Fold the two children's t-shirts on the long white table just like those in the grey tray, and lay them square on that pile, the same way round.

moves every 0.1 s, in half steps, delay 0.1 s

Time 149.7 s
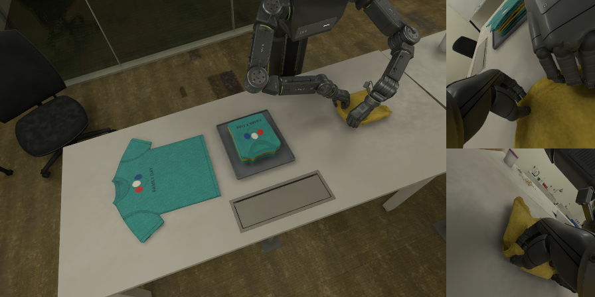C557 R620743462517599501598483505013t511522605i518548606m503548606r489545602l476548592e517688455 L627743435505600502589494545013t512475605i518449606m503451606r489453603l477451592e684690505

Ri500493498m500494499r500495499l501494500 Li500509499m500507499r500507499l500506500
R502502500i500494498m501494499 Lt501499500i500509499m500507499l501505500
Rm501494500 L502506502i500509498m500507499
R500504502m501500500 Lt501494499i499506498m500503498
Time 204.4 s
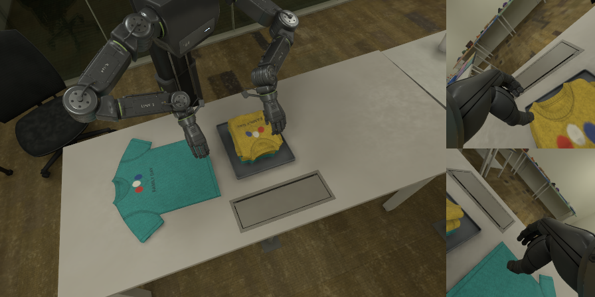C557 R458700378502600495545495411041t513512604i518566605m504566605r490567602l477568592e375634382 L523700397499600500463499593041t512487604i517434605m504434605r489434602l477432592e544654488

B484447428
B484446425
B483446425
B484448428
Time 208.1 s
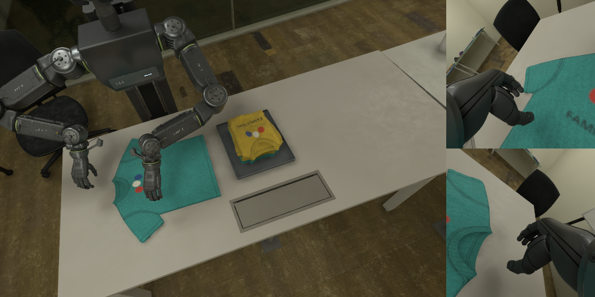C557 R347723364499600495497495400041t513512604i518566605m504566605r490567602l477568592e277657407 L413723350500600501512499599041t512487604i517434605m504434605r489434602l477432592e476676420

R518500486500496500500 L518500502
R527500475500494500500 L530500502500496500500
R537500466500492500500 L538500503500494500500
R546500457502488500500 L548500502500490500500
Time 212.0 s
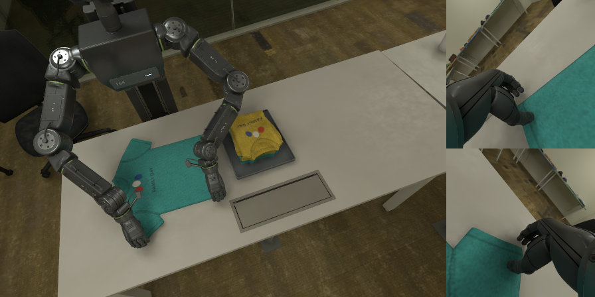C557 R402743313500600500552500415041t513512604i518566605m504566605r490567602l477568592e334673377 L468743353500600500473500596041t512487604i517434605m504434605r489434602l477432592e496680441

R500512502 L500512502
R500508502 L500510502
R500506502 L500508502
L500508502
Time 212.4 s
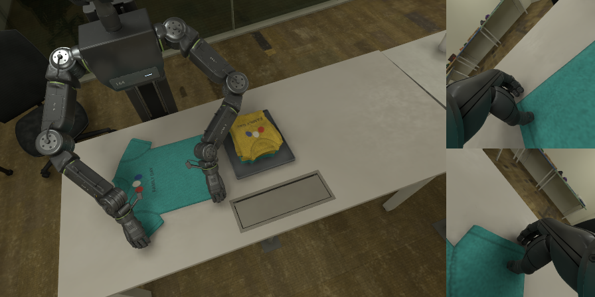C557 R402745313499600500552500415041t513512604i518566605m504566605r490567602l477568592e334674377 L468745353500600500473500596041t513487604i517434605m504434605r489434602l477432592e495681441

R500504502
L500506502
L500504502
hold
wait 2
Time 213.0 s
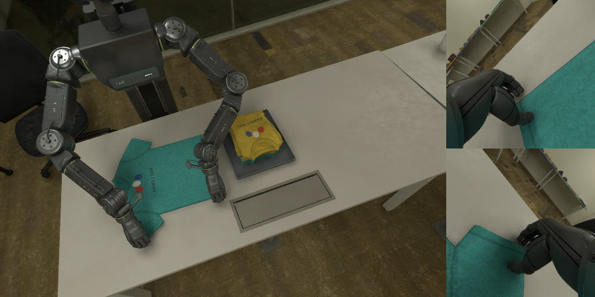C557 R402745313499600500552501415041t512513604i518566605m504566605r490567602l477568592e335674377 L468745353499600500473500596041t512487604i517434605m504434605r489434602l477432592e495681441

Lt500500501
hold
Rt501501501 Lt500501501
hold
Rt502501501
R498504502
hold
Rt502500500
R498504504t501506499i500495500m500495500r500495500l500496500 Lt500495500i501504501m500505500r500505500l500503500
R497504506t500506499 L497504506
R495504507m500495500r500495500l500496500 L497504508t500494499i500505500m500505500r500505500
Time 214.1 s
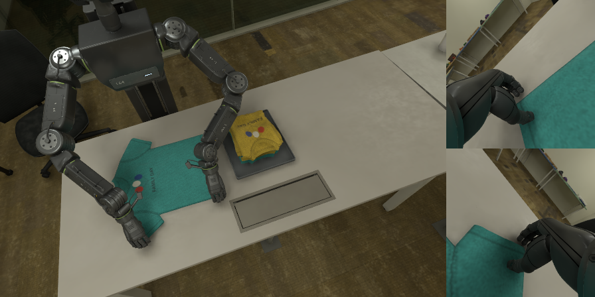C557 R402745313499600500552501415039t513514605i518565605m504565605r490566602l477567592e335674377 L468745353499600500473500596040t512487605i517434605m504435605r489435602l477433592e495681441

R495504507i500496500m500495500r500495500l500496500 L497504510t500494500i500506500m500505500r500505500l500503500
R495504509t500504500i500496500m500495500r500495500l500496500 L499504510t500494500i500506500m500505500r500505500
R495504509i500496500m500495500r500495500l500495500 L498504512i500505500m500505500r500505500l500503500
R495504509t500503500i500496500m500495500r500495500l500495500 L498504512t501494500i500506500m500505500r500505500l500503500
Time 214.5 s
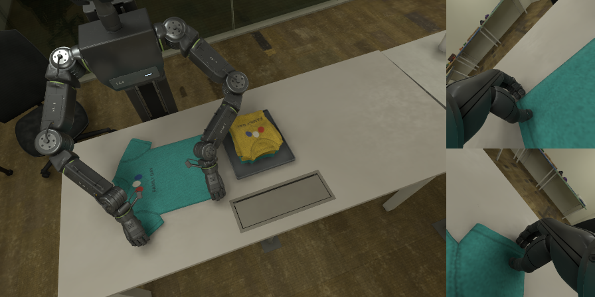C557 R401745314499600500552500415028t512518604i518559605m504558605r490559602l477561592e333674377 L468745354499600500473500596028t512482605i518441606m504442605r490442602l477437592e496681442

R493504509t500503500i500496500m500495500r500495500l500495500 L498504512t500494500i500506500m500505500r500505500l500503500
R493504511t500503500i500496500m500495500r500495500l500495500 L499504510t500495500i500506500m500505500r500505500l500504500
R493504511i500496500m500495500r500495500l500495500 L497504510t500495500i500506500m500505500r500505500l500504500
R495504511t500502501i500496500m500495500r500495500l500494500 L497504510t500494500i500506500m500505500r500505500l500504500
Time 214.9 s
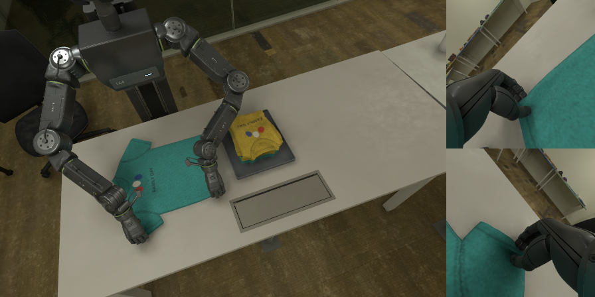C557 R400745316499600500552500415017t512523604i518554605m504552605r490553602l477555592e332674378 L468745356500600500473500596015t513476605i518448606m504448605r489448602l477440592e496682443

R495504509t500501501i500496500m500495500r500494500l500494500 L496504512t500494500i500506500m500505500r500505500l500505500
R495504509t500502501i500495500m500495500r500494500l500494500 Lt500494500i500507500m500506500r500505500l500506500
R495504509t500502501i500495500m500494500r500494500l500494500 L499504510t500494500i500507499m500506500r500505500l500506500
Rt501502501i500495500m500494500r500494500l500494500 Lt500494499i500507498m500506499r500505500l500506499
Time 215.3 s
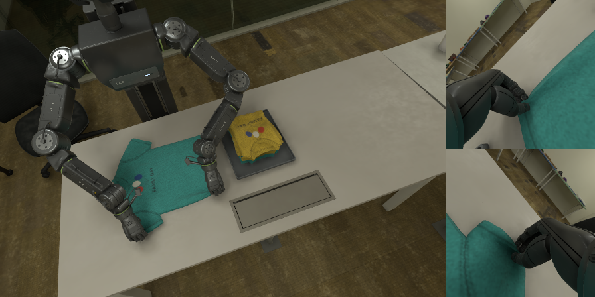C557 R400745317500600500552500415007t512528604i518550605m504547606r490546603l476548592e330674378 L467744357500600500473500596003t512470605i518454606m504453606r489454602l477446592e497682444

Rt501503501i500494500m500494500r500494500l501494500 Lt500492499m500507499r500505500l500506499
Rt500504500i500494499m500494499 Lt501490497i499506498m500504498r500505500l500508500
Rt500506500i500493499m500498499 Lt503476490i498513495m501508496l500508500
Rt500507500i500493498m500498498 Lt505464480i497521490m501512493
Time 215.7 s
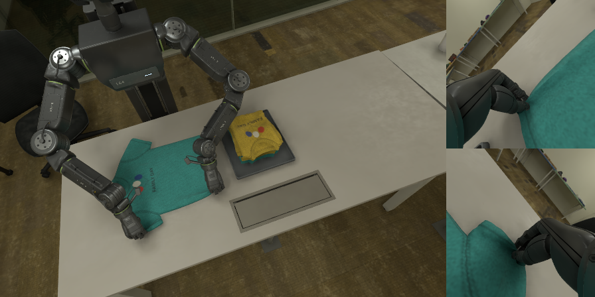C557 R399744317500600500552500415001t512531605i518545606m503543607r490539603l477541592e329674378 L467744357500600500473500596000t512468606i519456606m503456607r489460602l476454592e497682444

Rt501509497i499495498m500494497 Lt505461477i496523488m501513493
Rt501512496i499492497m501492497 Lt505461477
Rt501513495i499491497m501492497
R498506502t502514495i499491497
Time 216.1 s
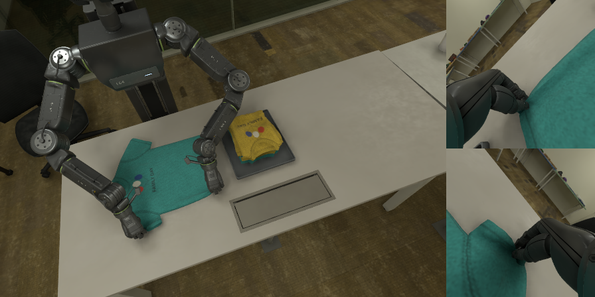C557 R399744318500600500552500415000t512532605i518544606m503542607r490538603l477540592e329674378 L467744358500600500473500596000t512467605i518456606m503457606r489462602l477460592e497682444

Rt502515494i499490496m501492496
Rt502517494i498490496
R498504504t502518493i498490496
R501496508500500498500t502519493i498489496m500492496 L502502502500496498500
R504486515t502520492i499488495m500491496 L504498502498492498500
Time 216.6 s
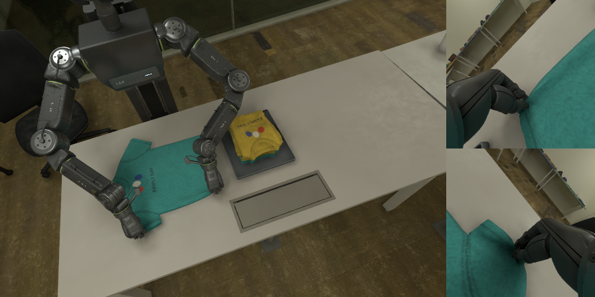C557 R399744317500600500552500414000t513532605i518544606m504542607r490538603l477540592e329674378 L467744358500600500473500596000t512467605i518456606m502457606r489462602l477460592e497682444

R504474517t502522491i499487495 L504496502498492498500
R500464518498500498500t502523490m500491495 L501492504
R495458520t502524490i498486494 L501488504
R493456521496500499500t502526489m499490495 L499486504496498498500
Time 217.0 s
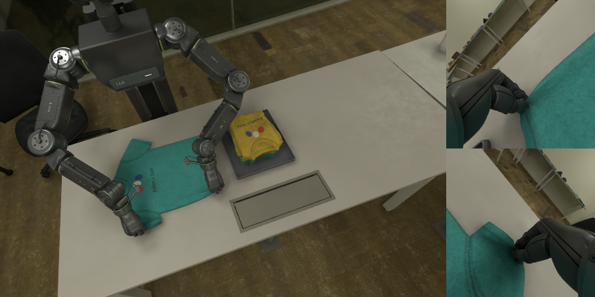C557 R400741319501600500552499414000t513531605i518543606m505542607r490538603l477540592e327673378 L467744358500600499469501595000t512467605i518456606m502457606r489462602l477460592e497682445

R493452521t502527488i497486494 L500484502
R493448521496500499500t502528487m498489494 L498480502496500498500i496524488m502512493
R493442521496500498500t502529487 L500476502496500499500
R493438521494500497500t503530486i496485493 L500472502494500499500
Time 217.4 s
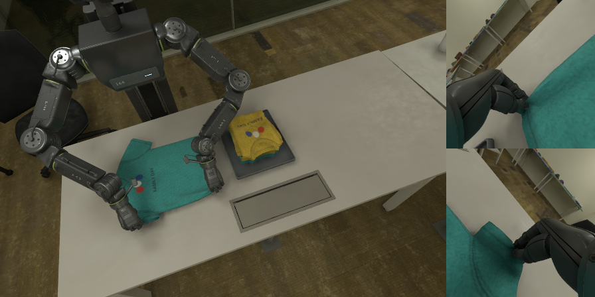C557 R399734323501600498552498414000t513531605i520542606m505542607r490538603l477540592e322671378 L467742358502600498469503595000t512466605i519456606m503457606r489462602l477460592e498682445

R493432521t504531485i496484492e474470499 L500468502494500499500
R493426519494500499500t504532484i497483492e474466499 L500462502492500497500
R496418516492500497500t504532483i497481491m503490494e476462497 L500456500492500497500
R495412511492500497500t505533483 L500450500490500497500
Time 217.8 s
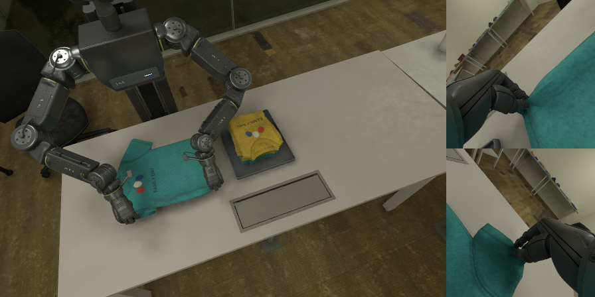C557 R398723325502600495552494415000t512533605i519543606m502540606r490538603l477540592e316666378 L467737358502600495469506595000t512466605i519456606m503457606r489462602l477460592e499680446

R497404508490498497500t505534482i497480490 L500440498490500497500
R498398504488498496500t505535481i497479490m503489494 L501430496488500496500
R500392502486500496500t505536479i497479489m503489493 L501416492486500496500
R500388500484500496500i497478489m503488493 L504402488484500496500e515466496
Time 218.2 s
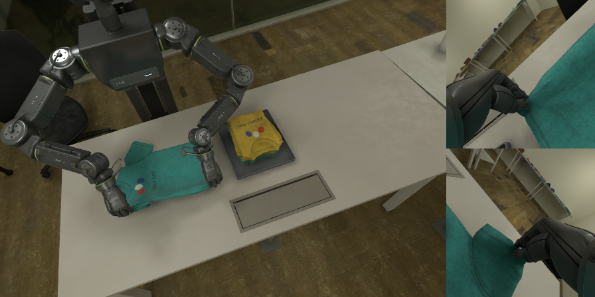C557 R397709326504599489552489415000t512533605i519543606m502540606r490538603l477540592e312660378 L468728357504599489469511594000t512466605i519456606m503457606r489462602l477460592e501678447

R502384498483500494500t506537478 L504390484483500494500e515460492
R500382498483500494500t506538477i497477488 L504382482483500494500
R501378496481500493500 L507376481481500493500
R501378496481500493500e496458498 L507370479479500493500
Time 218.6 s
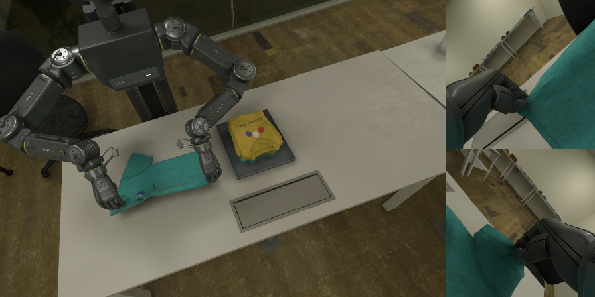C557 R398690326507598480551479417000t512533605i518543606m502540606r490538603l477540592e310654378 L468711354507598480469521593000t512466605i519456606m503457606r489462602l477460592e503672446

R501376496479500493500e496452498 L507372477479500493500
R501378494479500493500 L507374477479500493500e504458482
R501376492479500493500 L507376477479500493500
R504374488481500493500 L507374475479502493500
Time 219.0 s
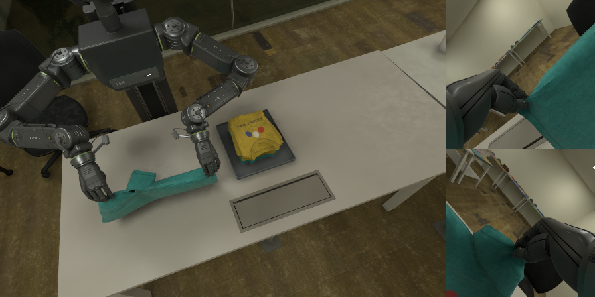C557 R398670324511595469550468420000t512533605i518543606m502540606r490538603l477540592e309647378 L470691350511595469470533590000t512466605i519456606m503457606r489462602l477460592e505666444

R506374483479500493500 L507376475481502493500
R507378479479500493500 L507378475481500493500
R507386475479500493500 L508384473481500493500e495460477
R510394471481500493500 L508394471479500493500e493462477
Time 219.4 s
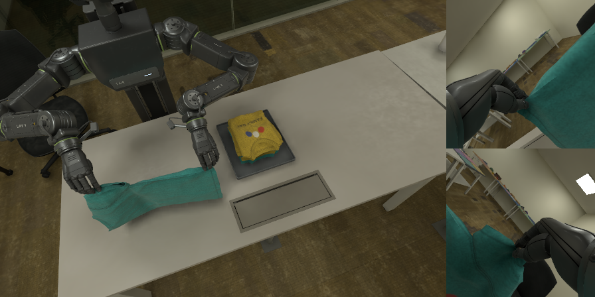C557 R399650321514590459549458424000t512533605i518543606m502540606r490538603l477540592e310640377 L471670345514590459472543586000t512466605i519456606m503458606r489462602l477460592e505659441

R510408469483500494500 L510406469481500493500
R510420467483500494500 L510420469482500496500
R510436467485500494500 L512434467484500496500
R510448467484500496500 L511448465484500496500
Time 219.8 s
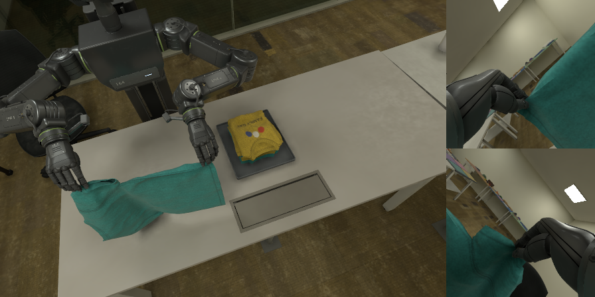C557 R401635315517585450548449428000t512533605i518543606m502540606r490538603l477540592e314635376 L473654339517585450474553581000t512466605i519456606m503458606r489462602l477460592e504653438

R511458463486500496500 L511458461486500496500
R513466459486500496500 L513466459486500496500
R514472455488500496500 L514472455488500496500
R514478455490502497500 L516476456490500497500
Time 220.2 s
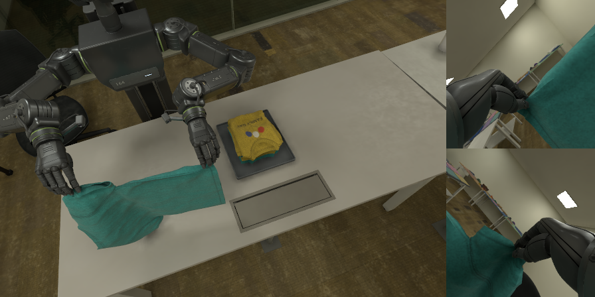C557 R403627309519581444546442433000t512533605i518543606m502540606r490538603l477540592e318633375 L475647333519581444475559577000t512466605i519456606m503458606r489462602l477460592e502652435

R514480457490502497500 L516480456490500497500
R513484459492500497500e533492492 L513484459492500497500
R513486461492500497500e531490494 L513486461492500497500
R513488463492500497500 L511488465492500497500
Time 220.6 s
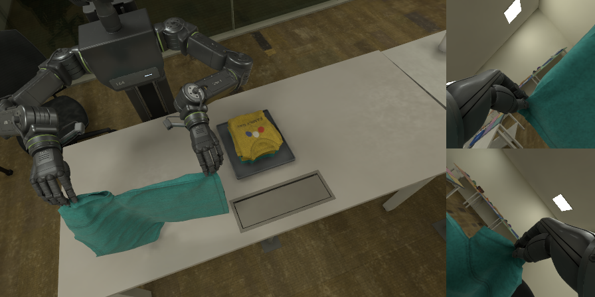C557 R405624301520578440545439435000t512533605i518543606m502540606r490538603l477540592e323633374 L478644325520577440476563574000t512466605i519456606m503458606r489462602l477460592e499651431

R510490467492500497500 L510492467
R510492469 L510494469494500497500e482492480
L507494479
R503496490
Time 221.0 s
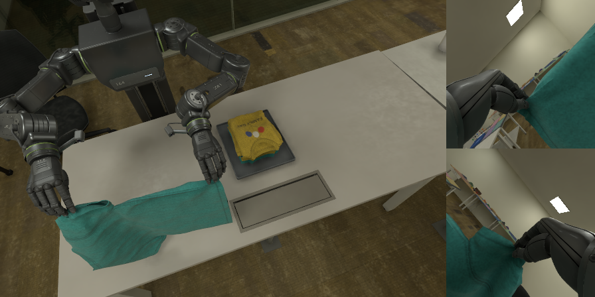C557 R408622295521575438544436437000t512533605i518543606m502540606r490538603l477540592e327632373 L480642319521575438477566572000t512466605i519456606m503458606r489462602l477460592e496650428

R500496500498500500500
hold
hold
hold
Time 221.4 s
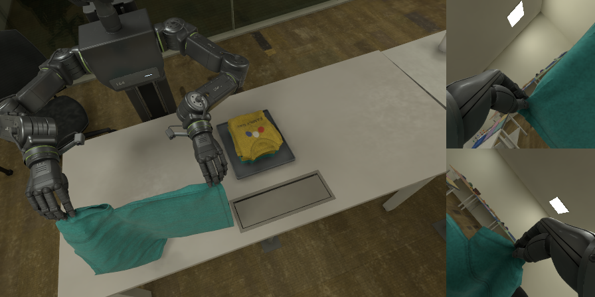C557 R408622293521575437544435438000t512533605i518543606m502540606r490538603l477540592e328632373 L480642317521575437477567571000t512466605i519456606m503458606r489462602l477460592e496649427

R500500502
hold
hold
hold
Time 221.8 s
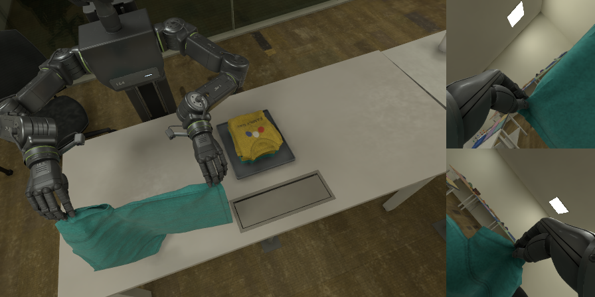C557 R408622293521575437544435438000t512533605i518543606m502540606r490538603l477540592e328632373 L480642317521575437477567571000t512466605i519456606m503458606r489462602l477460592e495649427

hold
hold
hold
hold
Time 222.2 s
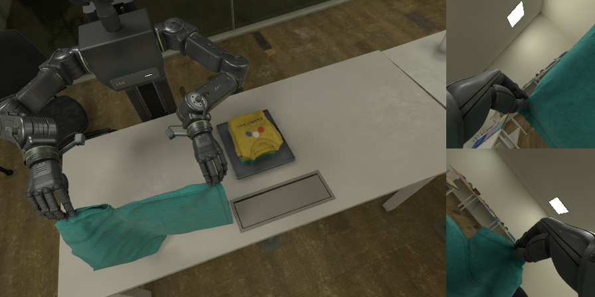C557 R408622293521575437544435438000t512533605i518543606m502540606r490538603l477540592e329632373 L480642317521575437477567571000t512466605i519456606m503458606r489462602l477460592e496649427

hold
hold
hold
hold
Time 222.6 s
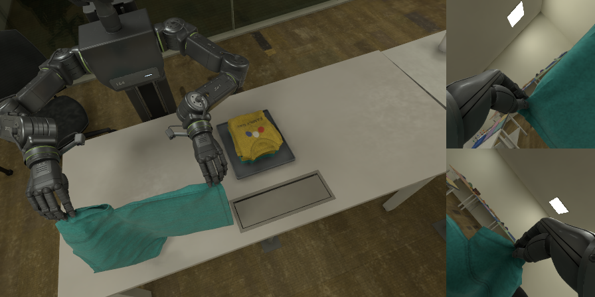C557 R408622293521575437544435438000t512533605i518543606m502540606r490538603l477540592e329632373 L480642317521575437477567571000t512466605i519456606m503458606r489462602l477460592e496649427

hold
hold
hold
hold
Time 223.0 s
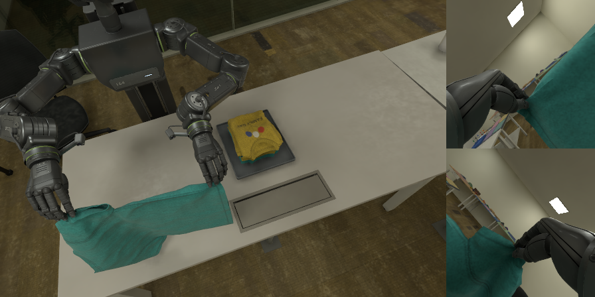C557 R408622293521575437544435438000t512533605i518543606m502540606r490538603l477540592e329632373 L480642317521575437477567571000t512466605i519456606m503458606r489462602l477460592e496649427

hold
hold
hold
R505508495 L505510495498500502500
R508518487498500500500 L508520487
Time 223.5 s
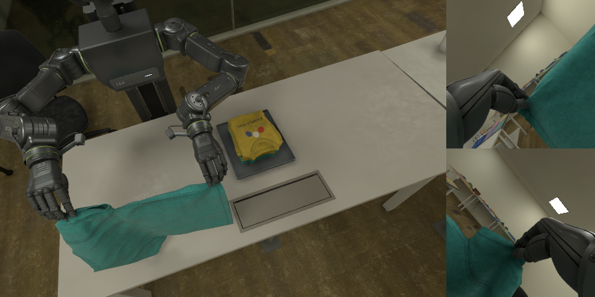C557 R408622293521575437544435438000t512533605i518543606m502540606r490538603l477540592e329632373 L480642317521575437477567571000t512466605i519456606m503458606r489462602l477460592e496649427

R510526483 L510528483
R508528487 L508530485
R502528496 L503528494
R497526508 L497526506500500500500
